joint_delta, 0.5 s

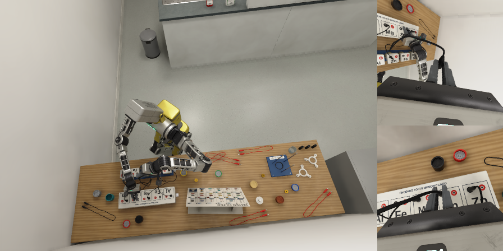R joints 78 -13 -79 50 59 -56 21, 576 204 908, 45 45 -77, 71 -71 0, 11. L joints 151 66 -100 100 -61 75 -91, 420 246 1302, 66 -47 -58, 38 -46 80, 11. Torso joints 360. Base. Camera 372 653 2467, -29 -30 -91, -63 78 -5

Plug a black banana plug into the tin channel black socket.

R485497495490492514497489 L500500500500500500500489 B500500500
